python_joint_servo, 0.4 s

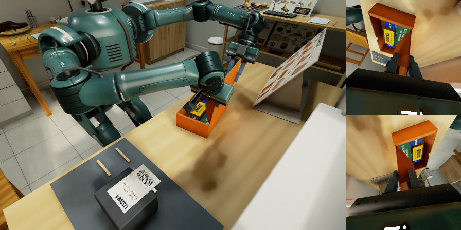R joints 96 34 -89 72 -58 77 -47, 553 -99 966, -4 57 -82, -99 8 11, 27. L joints 102 27 -100 61 -45 79 -63, 567 87 966, -12 -57 -81, 99 -7 -9, 27. Torso joints 298. Base. Camera 678 -609 1339, -36 67 -64, 89 46 -1
right.servo_j([1.680, 0.597, -1.545, 1.263, -1.005, 1.340, -0.818])
right.gripper.move(0.027)
left.servo_j([1.777, 0.473, -1.752, 1.066, -0.785, 1.371, -1.092])
left.gripper.move(0.027)
torso.move(0.298)
base.move(0.000, 0.000, 0.000)

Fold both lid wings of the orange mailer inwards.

right.servo_j([1.670, 0.556, -1.542, 1.238, -1.010, 1.319, -0.809])
right.gripper.move(0.012)
left.servo_j([1.765, 0.430, -1.745, 1.036, -0.784, 1.360, -1.081])
left.gripper.move(0.012)
